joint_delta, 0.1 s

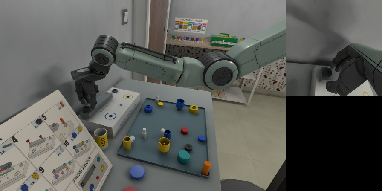R joints -7 51 54 -27 -79 46, 860 24 928, 0 0 -100, 77 -64 0, 38, tips 19 28 149, 31 84 150, 9 85 150, -13 48 79. Torso joints 620. Base. Camera 581 572 1291, 10 -87 -49, -99 -13 4

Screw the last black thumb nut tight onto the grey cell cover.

R492441621503443475499t501500500i500500500m500500500r500500501 B500500500
